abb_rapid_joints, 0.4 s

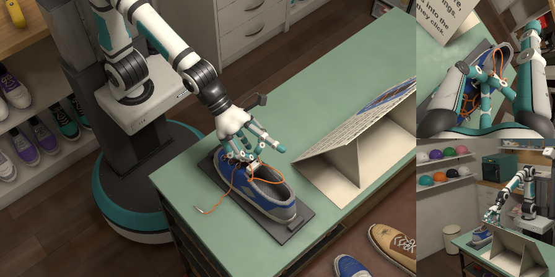R joints -2 -6 118 2 20 94, 638 29 134, 75 4 -66, -2 -100 -8, 3, tips 0 -8 133, 97 -31 142, 6 7 133, -7 8 133, -102 -33 139. Torso joints 453. Base. Camera 1087 -420 1114, -48 33 -81, 66 75 -8
MoveAbsJ [-2.4,-6.2,118.1,2.3,19.7,93.7], vmax, fine, tool0;
g_MoveTo 2.6;
Set_thumb [0.0,-7.7,132.8];
Set_index [97.5,-31.1,141.7];
Set_middle [6.3,7.3,133.0];
Set_ring [-6.8,8.1,133.2];
Set_little [-101.6,-32.9,138.8];
Set_torso [453.5];
Set_base [0.0,0.0,0.0];

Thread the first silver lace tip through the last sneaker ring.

MoveAbsJ [-4.2,-4.4,114.9,-7.1,26.8,102.1], vmax, fine, tool0;
g_MoveTo 0.0;
Set_thumb [0.0,-4.2,130.4];
Set_index [102.1,-32.6,138.0];
Set_middle [2.5,3.7,129.7];
Set_ring [-3.6,4.6,129.9];
Set_little [-100.9,-32.5,139.2];
Set_base [0.1,-0.1,0.0];
